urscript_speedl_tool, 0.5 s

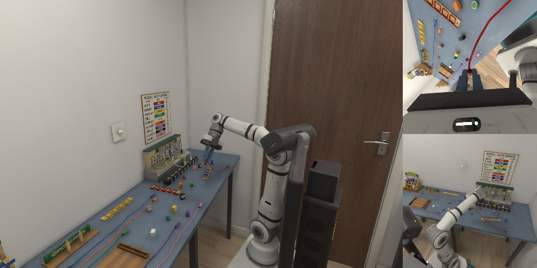R 21 413 974, -33 83 -45, 87 45 20, 11. Base. Camera 622, 0 27 96, 100 1 0

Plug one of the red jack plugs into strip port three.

speedl(in_tool([0.045, -0.058, -0.110, 0.14, 0.48, -0.39]), a=5)
rq_move(255)
set_base([0.000, 0.000, 0.000])
